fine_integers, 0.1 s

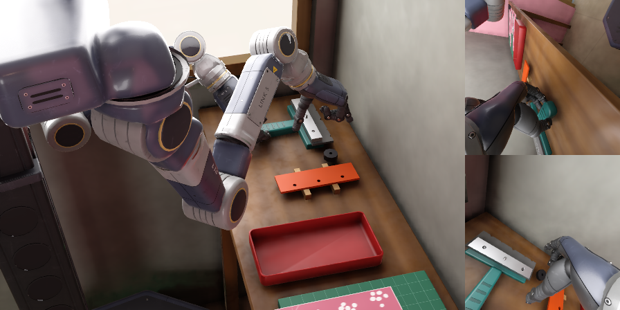R 503 21 872, 0 0 -100, 98 -22 0, 70, tips 15 -11 123, 15 106 124, 6 43 79, -10 40 66, -21 39 60. L 399 115 822, 64 2 -76, 10 99 11, 27, tips 16 -25 124, 24 -67 125, 6 -66 125, -10 -43 56, -22 -42 51. Base. Camera -40 -807 1638, 28 70 -66, 92 -40 -3
50341,2069,87227,24468,19653,-41,6991,1477,-1063,12331,1546,10556,12377,600,4301,7920,-966,4034,6626,-2084,3868,5979,39870,11500,82195,1693,24365,943,2651,1550,-2494,12425,2426,-6658,12531,582,-6633,12550,-1038,-4324,5570,-2190,-4166,5085,0,0,0

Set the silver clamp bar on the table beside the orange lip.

50339,2064,87226,24467,19652,-17,6993,1480,-1174,12296,1513,10589,12375,598,4320,7485,-971,4043,6644,-2070,3917,5951,39868,11518,82196,1708,24364,962,1199,1758,-5887,11129,2155,-4867,11923,596,-4971,11863,-1014,-4273,5577,-2131,-4113,5133,-10,-15,-1
